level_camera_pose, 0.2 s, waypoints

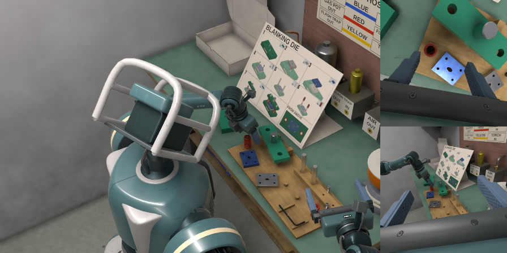R 267 940 764, -8 7 99, 99 -11 8, 110. L 100 1178 1224, 27 95 14, 60 -5 -80, 77. Base. Camera 1275, -6 67 74, 100 9 0
R567735441492507599599489508110 L525795556527595514560495420077 B500500500

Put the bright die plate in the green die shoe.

R567735441491507599599489509110 L530794541536593507534494406077
